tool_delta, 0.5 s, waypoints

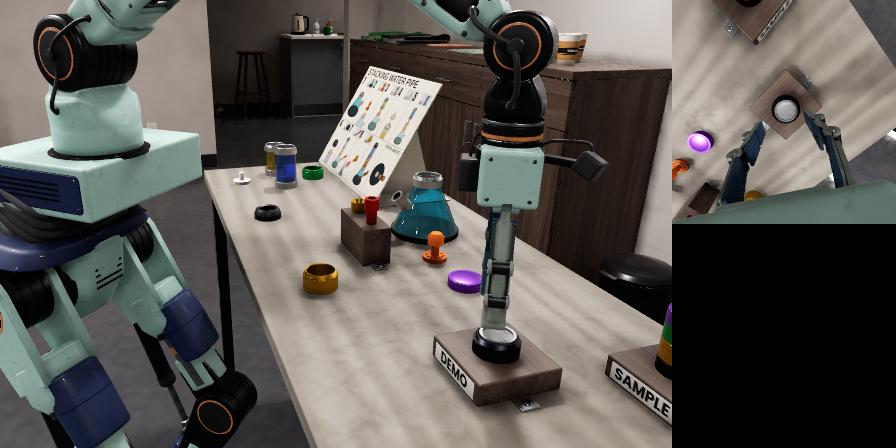R 187 312 596, 0 100 0, -22 0 -98, 70. Base. Camera 1192, 0 35 94, 100 -1 0

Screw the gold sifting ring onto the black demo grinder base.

R401433491500499434500 B500500500
